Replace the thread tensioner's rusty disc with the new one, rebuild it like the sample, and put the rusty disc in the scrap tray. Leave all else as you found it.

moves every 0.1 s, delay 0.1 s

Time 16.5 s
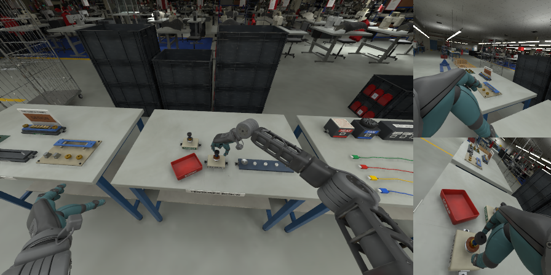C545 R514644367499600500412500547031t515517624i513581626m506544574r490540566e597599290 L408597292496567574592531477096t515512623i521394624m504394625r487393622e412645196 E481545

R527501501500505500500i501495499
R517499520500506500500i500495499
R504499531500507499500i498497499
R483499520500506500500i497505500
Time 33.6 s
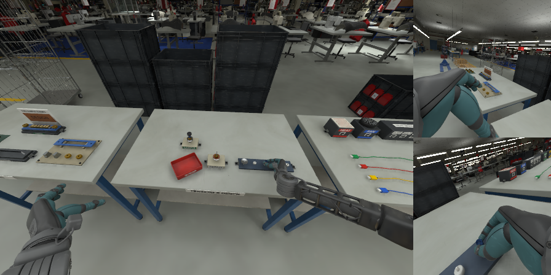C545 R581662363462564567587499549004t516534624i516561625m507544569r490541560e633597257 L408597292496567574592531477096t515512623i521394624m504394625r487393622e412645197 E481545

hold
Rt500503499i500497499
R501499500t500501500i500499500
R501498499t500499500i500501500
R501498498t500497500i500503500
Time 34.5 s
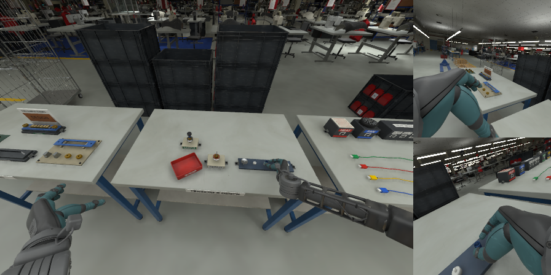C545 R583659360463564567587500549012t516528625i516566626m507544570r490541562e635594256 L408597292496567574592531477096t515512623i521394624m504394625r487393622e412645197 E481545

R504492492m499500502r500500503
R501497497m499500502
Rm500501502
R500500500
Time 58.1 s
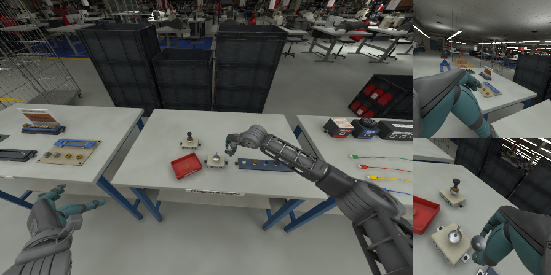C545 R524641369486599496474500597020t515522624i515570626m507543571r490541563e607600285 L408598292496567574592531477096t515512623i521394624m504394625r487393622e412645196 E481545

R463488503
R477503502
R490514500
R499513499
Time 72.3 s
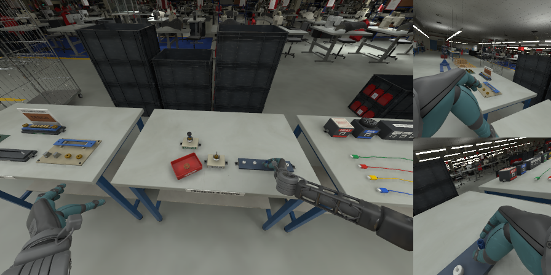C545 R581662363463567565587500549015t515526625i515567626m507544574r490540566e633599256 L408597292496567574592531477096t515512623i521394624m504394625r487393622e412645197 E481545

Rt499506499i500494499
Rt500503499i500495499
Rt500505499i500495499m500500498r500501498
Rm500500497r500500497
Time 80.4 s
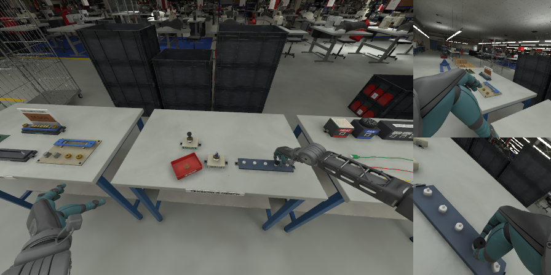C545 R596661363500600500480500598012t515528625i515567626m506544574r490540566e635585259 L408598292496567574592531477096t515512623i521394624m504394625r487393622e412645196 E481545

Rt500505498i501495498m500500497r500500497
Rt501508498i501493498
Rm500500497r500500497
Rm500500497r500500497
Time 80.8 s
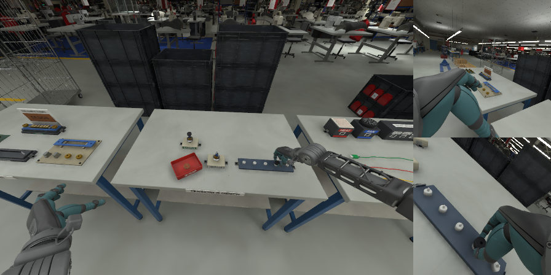C545 R596661363500600500480500598011t515529624i516566625m506544571r490540563e635585259 L408598292496567574592531477096t515512623i521394624m504394625r487393622e412645196 E481545

hold
Ri500493499m500500497r500501498
R500499500
R500492500
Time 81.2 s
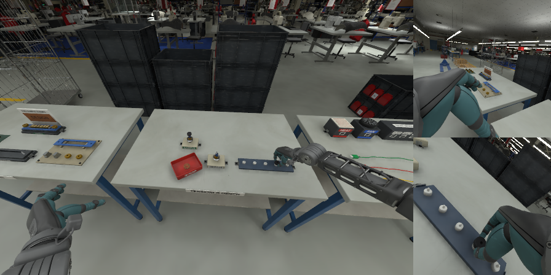C545 R596661363500600500481500598011t515529625i515566626m506544568r490541560e635585259 L408598292496567574592531477096t515512623i521394624m504394625r487393622e412645196 E481545

R499484500500499500500
R496480501
R491481501500497500500
R477484501500493500500
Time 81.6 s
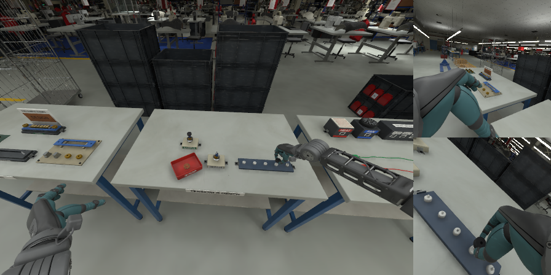C545 R594655363500600500479500598011t515529625i515566626m506544567r490541560e636583259 L408598292496567574592531477096t515512623i521394624m504394625r487393622e412645196 E481545

R464487502500490500500
R454490503500487500500e489511515
R450490504500486500500e486512518
R449489504500485500500e483514520
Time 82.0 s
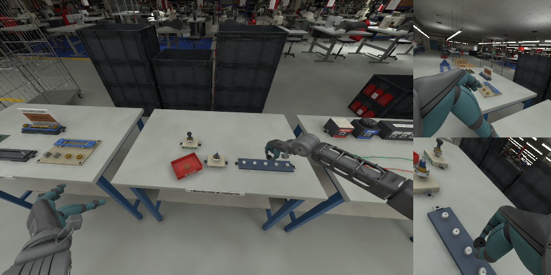C545 R578649364500600500463500593011t515529625i515566626m506544567r490541560e633586263 L408597292496567574592531477096t515512623i521394624m504394625r487393622e412645197 E481545

R449489504500485501500e481513521
R449489504500486501500
R450489504500486500500
R450489504500485500500
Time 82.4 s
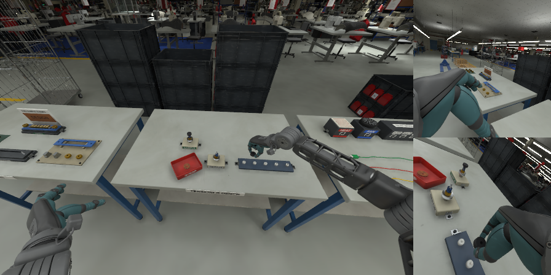C545 R556644366500600500444500583011t515529625i515566626m506544567r490541560e625591272 L408598292496567574592531477096t515512623i521394624m504394625r487393622e412645197 E481545

R449488504500485500500
R450488504500486500500
R450489503500486500500
R450490503500486501500
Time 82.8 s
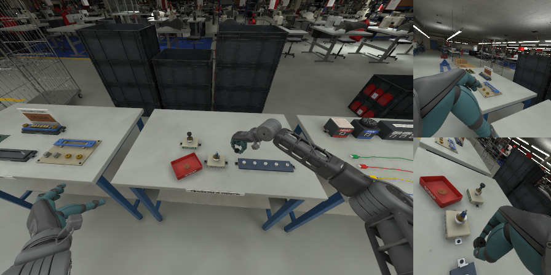C545 R534639368500600500427500569011t515529625i515566626m506544567r490541560e613596282 L408598292496567574592531477096t515512623i521394624m504394625r487393622e412645196 E481545

R450490504500486501500
R456493503500487500500e465498519
R464498502500489500500
R480509502500494500500
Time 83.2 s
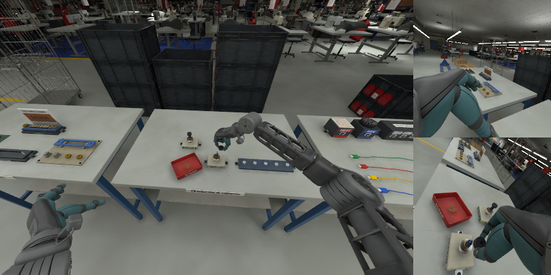C545 R514636369500600500415500553011t515529625i515566626m506544567r490541560e597597291 L408597292496567574592531477096t515512623i521394624m504394625r487393622e412645196 E481545

R492516500
R499513500
hold
hold
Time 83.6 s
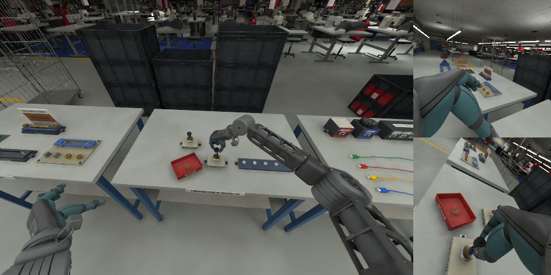C545 R510640370500600500413500550011t515529625i515566626m506544567r490541560e592599293 L408598292496567574592531477096t515512623i521394624m504394625r487393622e412645197 E481545

hold
R501501500
R502503500
R501504500
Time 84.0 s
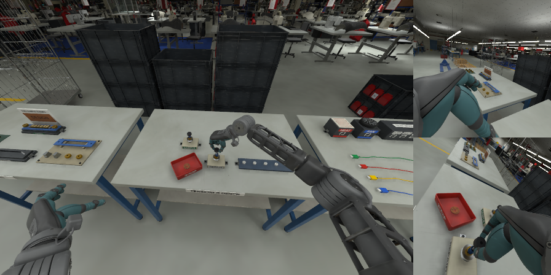C545 R511641370500600500413500550011t515529625i515566626m506544567r490541560e592599292 L408598292496567574592531477096t515512623i521394624m504394625r487393622e412645197 E481545

R500505500
R500507500
R500508499500503500500
R500505499500519500500e502514494
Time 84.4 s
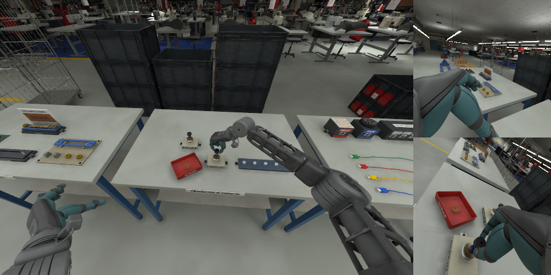C545 R511643370500600500414500551011t515529625i515566626m506544567r490541560e592600292 L408598292496567574592531477096t515512623i521394624m504394625r487393622e412645196 E481545

R500502500500536499500e499524490
R500501500500545499500
R501501500500548500500
R501501500501549500500
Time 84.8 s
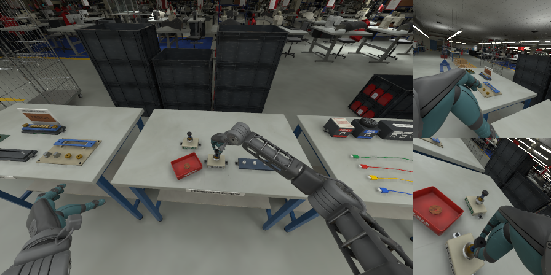C545 R511644370500600500450500587011t515529625i515566626m506544567r490541560e592606289 L408597292496567574592531477096t515512623i521394624m504394625r487393622e412645197 E481545

R500501500500551499500
R500501500500553499500
R500501500500553499500
R501500500501541499500
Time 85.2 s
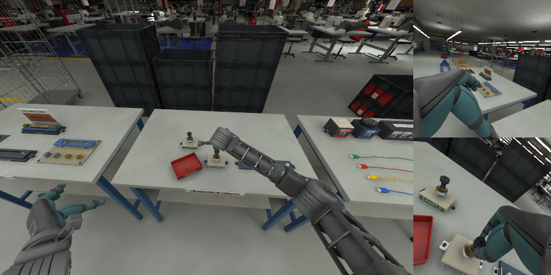C545 R510644370500600500524500597011t515529625i515566626m506544567r490541560e581610291 L408597292496567574592531477096t515512623i521394624m504394625r487393622e412645197 E481545

R501500500500521499500
hold
R501500499500500500500
hold
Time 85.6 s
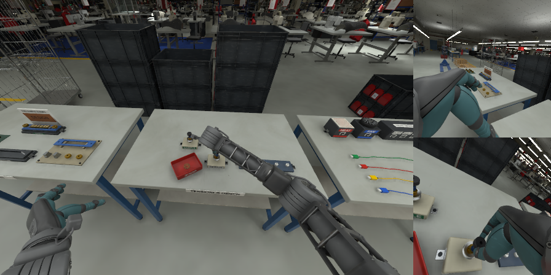C545 R511644370500600500550500586011t516529625i515566626m506544567r490541560e570610293 L408597292496567574592531477096t515512623i521394624m504394625r487393622e412645197 E481545

hold
R497500494500496500500t500503499i500496499
R496499488500493500500t499500500i499500500
R502499480499491500500t500497500i500500499
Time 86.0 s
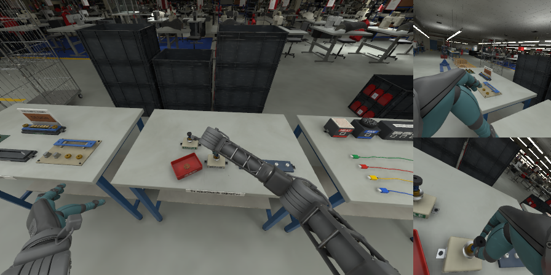C545 R510643369500600501547499588011t516531624i514570626m506544567r490541560e571610292 L408597292496567574592531477096t515512623i521394624m504394625r487393622e412645196 E481545

R508500474499491500500t500493500i501499499
R500501474499491500500t500489500i502501499m500500502r500500502
R487501480500491500500t500489500i502504499m500499503r500499504
R479500495500491500500i501505500m500500505r500499505
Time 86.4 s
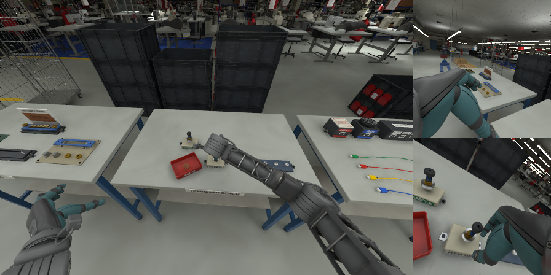C545 R511643359501600500536500593022t515522624i515574626m506544568r490541561e579613290 L408597292496567574593530477096t515512623i521394624m504394625r487393622e412645197 E481545

R477500508500491501500m500500505
R488500518500491501500r500500502e493492506
R502500522500491500500i500505500m500500502
R519499516500491500500i500501500r500500501
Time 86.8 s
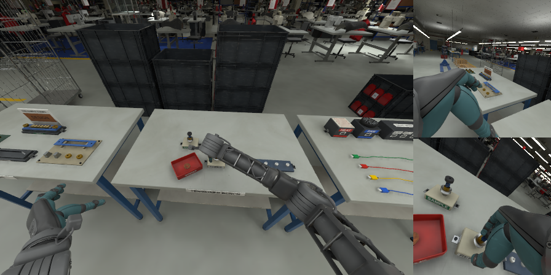C545 R504644363500600501524499597028t515517624i516576626m506543573r490540565e576612291 L408597292496567574592531477096t515512623i521394624m504394625r487393622e412645197 E481545

R528500505500492500500i499502500
R528500491500492500500i498501500
R519501479499492500500i498495499
R500501477499492500500i499493499
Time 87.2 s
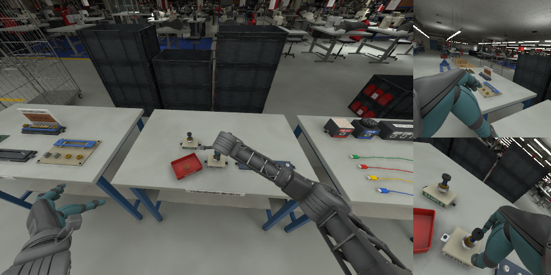C545 R514643363500600501511499599032t515516624i515582626m506543574r490540566e585611289 L408597292496567574592530477096t515512623i521394624m504394625r487393622e412645196 E481545

R484501484500492500500i500494500
R477500498500491500500
R479500510500491500500
R492500520500492500500
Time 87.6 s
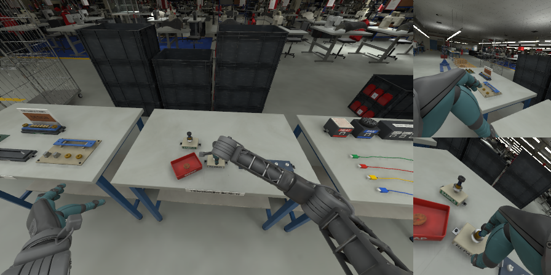C545 R508644359500600500499500600027t515516624i515573625m506543574r490540566e588612288 L408597292496567574592531477096t515512623i521394624m504394625r487393622e412645197 E481545

R508500523500492500500i500503500
R522500515500492500500e519492498
R531500504500492500500i499505500
R529500491500492499500
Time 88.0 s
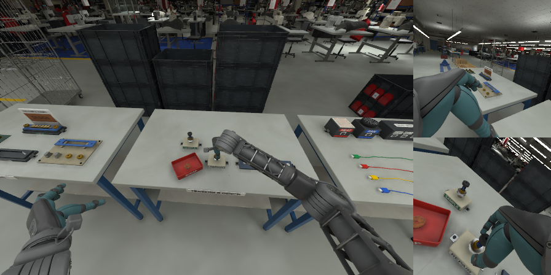C545 R511644365500600500486500599031t515516624i516581626m506543574r490540566e588610289 L407597292496567574592531477096t515512623i521394624m504394625r487393622e413645197 E481545

R516501479500492500500
R495501478500492500500i500494500
R481501486499492500500i500495500
R476500500499491501500i501498500
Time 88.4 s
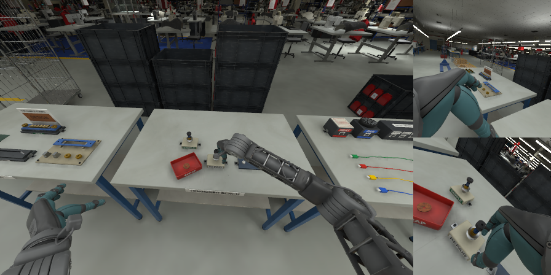C545 R515644358501600501474500597028t515516624i514576625m506543574r490540566e598609285 L408598292496567574593530477096t515512623i521394624m504394625r487393622e412645197 E481545

R481500513500491500500
R496500522500492500500
R512500523500492500500i500503501
R524499514500492500500i500503501
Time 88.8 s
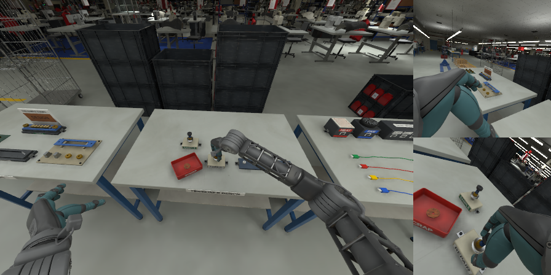C545 R509644364500600500462500592027t515516624i516574625m506543574r490540566e592609288 L408597292496567574592531477096t515512623i521394624m504394625r487393622e412645197 E481545

R532500503500493500500i498502500
R525501488500493500500
R509501478500492500500i499493499
R490501480500491500500
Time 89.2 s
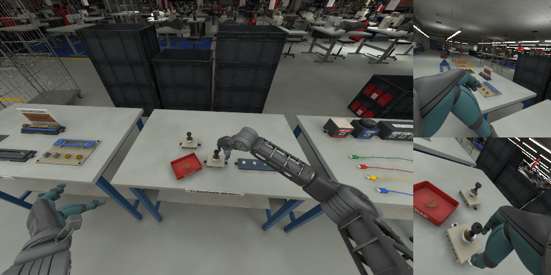C545 R519644363500600500452500587030t515516624i514579625m506543574r490540566e600608285 L408598292496567574593530477096t515512623i521394624m504394625r487393622e412645197 E481545

R478501488500491500500i501496500
R476501501500491500500i501500500
R483501515499492500500i501502501
R500499524499492500500i500503500
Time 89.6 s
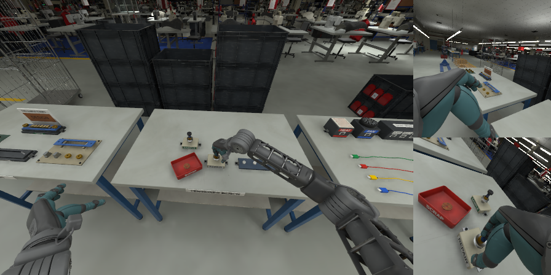C545 R512644361500600500441500580027t515516624i515573625m506543574r490540566e599608285 L408597292496567574592531477096t515512623i521394624m504394625r487393622e412645197 E481545

R515499524500492500500e499491505
R526499514501492500500i499503500
R530499500501492500500
R519501485500492500500
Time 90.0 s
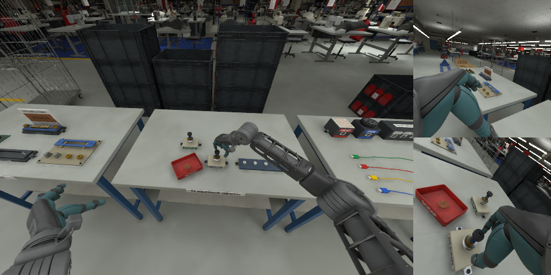C545 R517644368500600500431500572032t515516624i515583625m506543574r490540566e597606287 L408597292496567574592531477096t515512623i521394624m504394625r487393622e412645196 E481545

R503502476499492500500i500493500
R487502480499492500500i501493500
R476501488500491500500
R477501505500491500500i501501500
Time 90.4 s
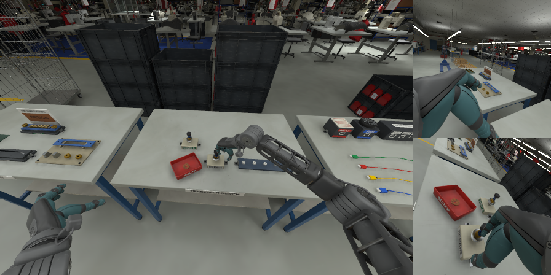C545 R517644361500600500423500564027t515516624i515573625m506543574r490540566e603606284 L408598292496567574593530477096t515512623i521394624m504394625r487393622e412645197 E481545

R487500520500491500500i500502500
R503499526500491500500i500502500
R517499524500492500500i499504500
R527499513500493500500i499501500
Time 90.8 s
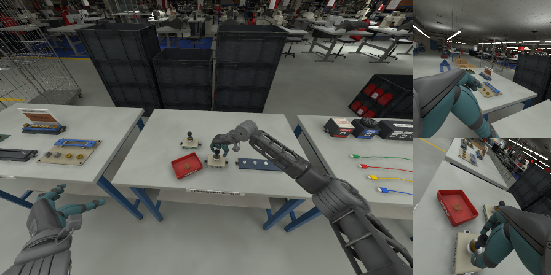C545 R514644368500600500415500553030t515516624i516579626m506543574r490540566e594606289 L408597292496567574592531477096t515512623i521394624m504394625r487393622e412645197 E481545

R527500497500492500500i499497500
R516501481500492499500i500494500
R501501474500492499500i501493500
R483502478499491500500i502495500
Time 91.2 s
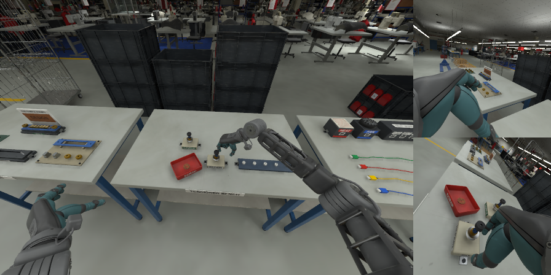C545 R522644366501600501410500543029t515516624i514577625m506543574r490540566e598605287 L408598292496567574593530477096t515512623i521394624m504394625r487393622e412645196 E481545

R475501492499491501500
R479500511500491500500i500501500
R488500524500492500500i500502500
R490500520500492500500
